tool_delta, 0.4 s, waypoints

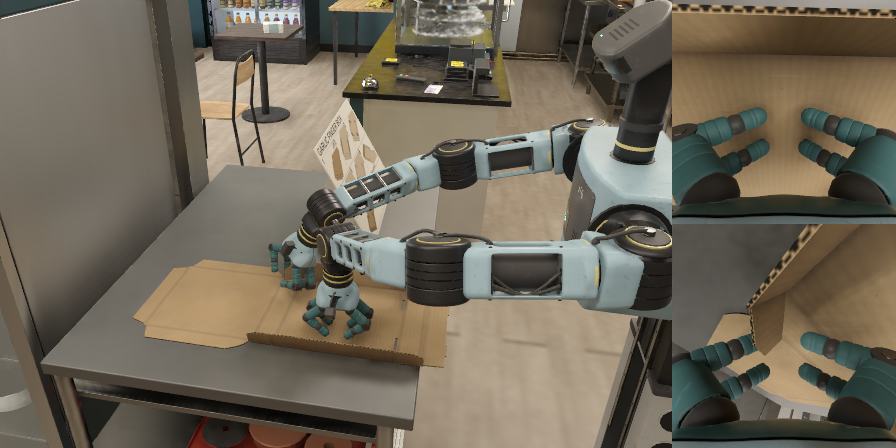R -123 752 1103, -46 88 10, 48 34 -81, 29, tips 19 -23 109, 19 22 109, -19 22 109, -19 -22 109. L 3 775 942, 0 100 0, -98 0 20, 29, tips 19 22 109, 19 -23 109, -19 -22 109, -19 23 109. Base. Camera 771, 0 48 88, 100 0 0

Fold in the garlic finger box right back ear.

R527557483467521456499t500500500i500500501m500499500r500500500 L501500506500500500505t500501502i500497502m500497502r500504502 B500500500
